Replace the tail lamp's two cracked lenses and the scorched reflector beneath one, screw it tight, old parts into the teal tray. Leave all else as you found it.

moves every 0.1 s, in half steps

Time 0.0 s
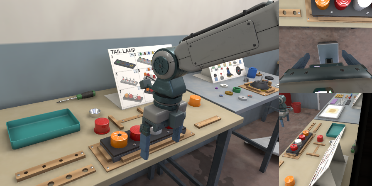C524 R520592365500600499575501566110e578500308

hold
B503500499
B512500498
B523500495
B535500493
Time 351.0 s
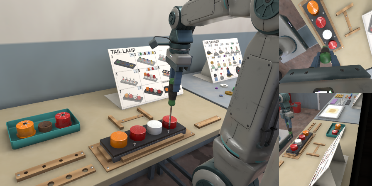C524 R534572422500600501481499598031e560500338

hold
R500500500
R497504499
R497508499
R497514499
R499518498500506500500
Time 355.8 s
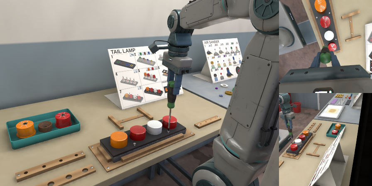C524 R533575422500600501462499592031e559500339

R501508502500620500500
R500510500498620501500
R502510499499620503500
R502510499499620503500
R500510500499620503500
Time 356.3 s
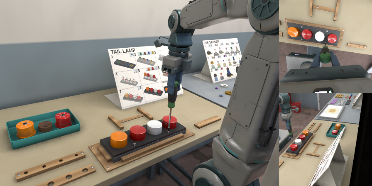C524 R534575422500600501573499568031e558500338

R500510500498620501500
R500510500499620503500
R502510499499620503500
R500510500499620503500
R500510500501620502500
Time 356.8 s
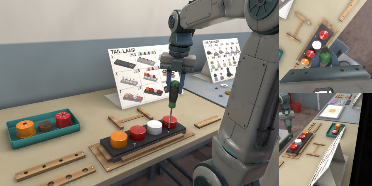C524 R535575422501600500594499465031e557500338

R500510500501620502500
R502510499501620502500
R499510498501620502500
R498510497503620501500
R498510497503620501500
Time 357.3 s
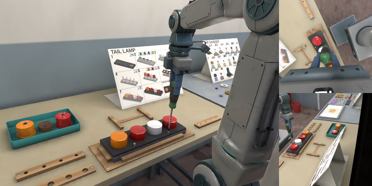C524 R534575421500600500512500401031e556500337

R499510498501620502500
R499510498501612502500
R499510498500570500500
R500510500500526500500
hold
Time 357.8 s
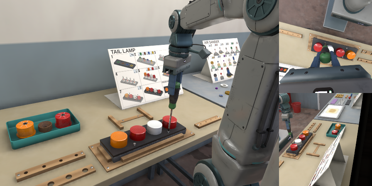C524 R534575420500600501441500419031e555500336

hold
R498498501
R498490501499494498500
R501488502499452498500
R504494502500408500500
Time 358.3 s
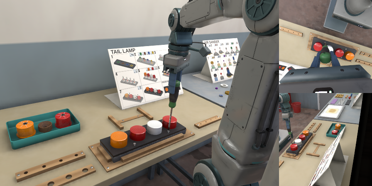C524 R534573421500600500446500416031e556500337

R504500502498388501500
R503500501497384499500
R501500502499382498500
R502500503500382500500
R500500504500382500500
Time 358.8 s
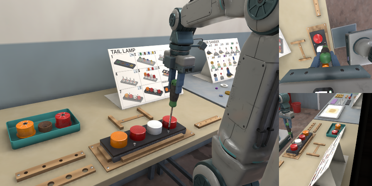C524 R535573421500600500556500417031e557500337

R500500504499382498500
R499500503499382498500
R498500501500384500500
R498500501500384500500
R497500502499382498500
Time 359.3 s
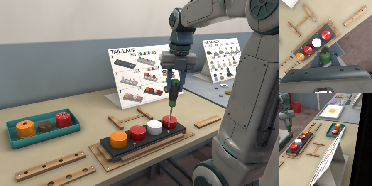C524 R535573422500600500599500512031e558500338

R497500502499382498500
R498500501499382498500
R499500498500382500500
R497500499500382500500
R497500499499382498500
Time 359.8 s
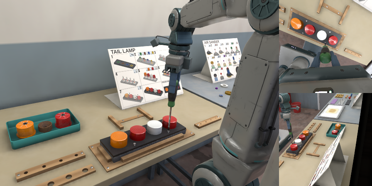C524 R534574422500600500533500594031e558500339

R497498499499382498500
R499500498500382500500
R501500497500384500500
R500500496500384500500
R498502497499390498500
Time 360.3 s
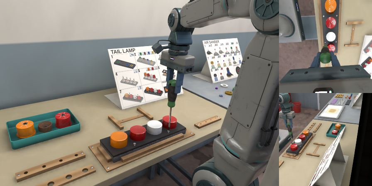C524 R533573421500600500431500573031e560500339

R501508497500430500500
R500516500500482500500
R501512502500546500500
R499510503500594500500
R500510504500614500500
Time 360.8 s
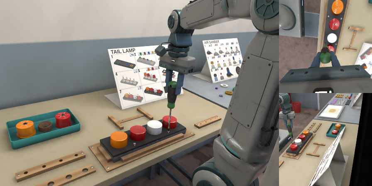C524 R533575421500600500434499575031e560500339

R500510504500620500500
R502510503500620500500
R503510501501620502500
R502510499501620502500
R500510500500620500500
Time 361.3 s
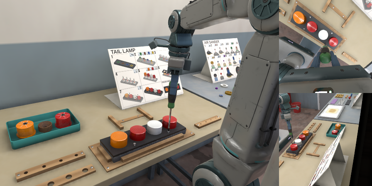C524 R534575422500600501526499596031e558500338

R501510502498620501500
R501510502499620503500
R500510500499620503500
R500510500499620503500
R500510500501620502500
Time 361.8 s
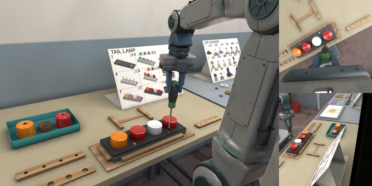C524 R534575422501600500600499509031e557500339

R500510500501620502500
R500510500501620502500
R500510500501620502500
R500510500501620502500
R499510498501620502500
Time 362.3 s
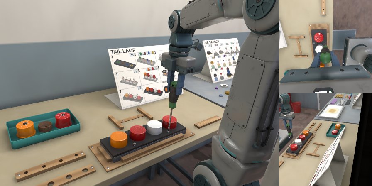C524 R535575421501600499562499422031e556500338

R499510498503620501500
R498510497503620501500
R499510498501620502500
R499510498501612502500
R497510499500572500500
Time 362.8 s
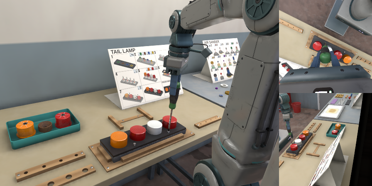C524 R534575421500600500451500413031e555500337

R498510501500528500500
hold
hold
R500500500
R500490500500494500500
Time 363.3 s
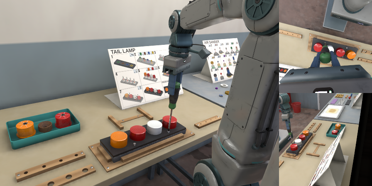C524 R534575421500600500441500419031e555500337

R501488502500452500500
R503494501499408498500
R504500502499388498500
R502500503500382500500
R502500503500382500500
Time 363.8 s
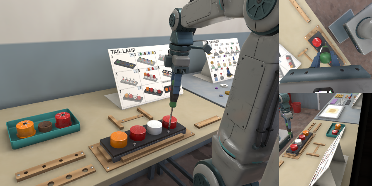C524 R535573421500600500516500401031e556500337

R501500502499382498500
R499500503499382498500
R499500503499384498500
R499500503499384498500
R499500503499382498500
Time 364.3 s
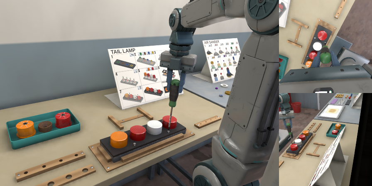C524 R535574422500600500595500469031e557500338

R499500503497382499500
R497500502498382501500
R497500502500382500500
R497500499502382499500
R497500499499382498500
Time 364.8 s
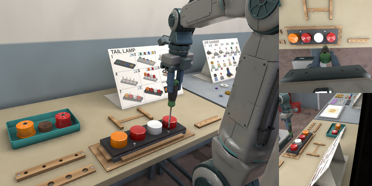C524 R534574422500600500570500571031e558500339

R497500499499382498500
R497500499500382500500
R498498497500382500500
R500500496499384498500e513500501
R499500498499384498500
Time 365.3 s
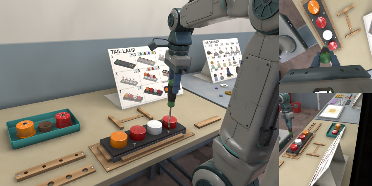C524 R533574422500600500469500595031e560500339

R499500498500382500500
R501502497500390500500
R501508497500432500500
R500514500500484500500
R501512502500544500500
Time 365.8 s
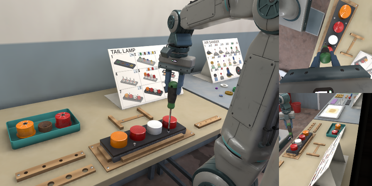C524 R533575421500600500414500550031e561500339

R499510503500592500500
R500510504500614500500
R500510504500620500500
R501510502501620502500
R501510502500620500500
